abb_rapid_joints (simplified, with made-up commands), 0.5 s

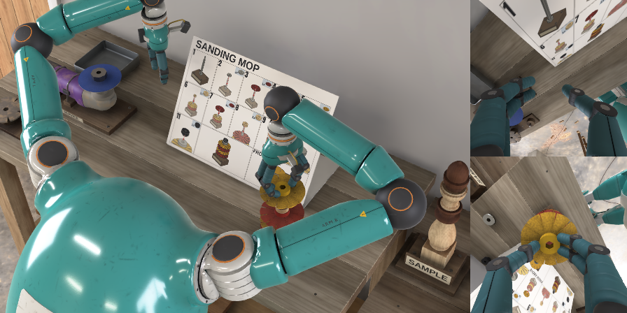R joints 122 75 -58 128 118 -101 -64, 364 -164 204, 1 -2 -100, -87 50 -2, 26, tips 0 -22 145, 12 21 146, -12 21 146. L joints 123 82 -69 98 -71 105 -82, 500 281 228, 0 0 -100, -64 -77 0, 42, tips 0 30 145, 12 -29 146, -12 -29 147. Torso joints 373. Base. Camera -601 -761 1468, 56 42 -72, 57 -82 -3
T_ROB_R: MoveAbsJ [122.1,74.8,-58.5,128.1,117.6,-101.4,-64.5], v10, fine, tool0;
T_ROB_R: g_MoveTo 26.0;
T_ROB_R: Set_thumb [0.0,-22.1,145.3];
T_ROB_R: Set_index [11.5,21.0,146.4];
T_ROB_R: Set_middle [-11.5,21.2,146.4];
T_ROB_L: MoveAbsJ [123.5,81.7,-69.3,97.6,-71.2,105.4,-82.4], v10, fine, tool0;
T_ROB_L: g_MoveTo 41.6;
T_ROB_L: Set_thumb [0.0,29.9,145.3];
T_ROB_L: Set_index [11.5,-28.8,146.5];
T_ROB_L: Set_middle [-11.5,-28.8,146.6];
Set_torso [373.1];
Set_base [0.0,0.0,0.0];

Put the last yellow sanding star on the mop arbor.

T_ROB_R: MoveAbsJ [117.3,74.8,-59.8,131.8,112.3,-97.5,-63.9], v80, fine, tool0;
T_ROB_R: g_MoveTo 10.7;
T_ROB_R: Set_thumb [0.0,-13.4,142.2];
T_ROB_R: Set_index [11.5,13.1,144.4];
T_ROB_R: Set_middle [-11.5,14.3,144.3];
T_ROB_L: g_MoveTo 42.3;
T_ROB_L: Set_thumb [0.0,30.3,145.3];
T_ROB_L: Set_index [11.5,-29.3,146.4];
T_ROB_L: Set_middle [-11.5,-29.2,146.5];
